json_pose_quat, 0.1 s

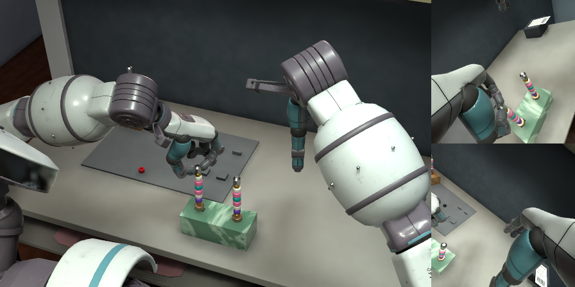R 590 -403 306, 0 0 -100, 100 0 0, 119, tips 21 -14 152, 30 130 154, 6 130 155. L 607 -176 167, 1 -1 -100, -77 64 -1, 2, tips 24 -42 133, 27 -73 135, 9 -56 79. Base. Camera -407 -519 1071, 76 22 -61, 26 -96 -3
{"right": {"position": [0.590, -0.403, 0.306], "rotation": [0.000, 0.707, 0.707, 0.000], "gripper": 0.119, "thumb": [0.021, -0.014, 0.152], "index": [0.030, 0.130, 0.154], "middle": [0.006, 0.130, 0.155]}, "left": {"position": [0.607, -0.176, 0.167], "rotation": [0.002, -0.426, 0.905, -0.007], "gripper": 0.002, "thumb": [0.024, -0.042, 0.133], "index": [0.027, -0.073, 0.135], "middle": [0.009, -0.056, 0.079]}, "base": [0.000, 0.000, 0.000]}

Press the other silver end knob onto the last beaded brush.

{"left": {"position": [0.607, -0.176, 0.163], "gripper": 0.000, "thumb": [0.024, -0.043, 0.133], "index": [0.027, -0.072, 0.135]}}
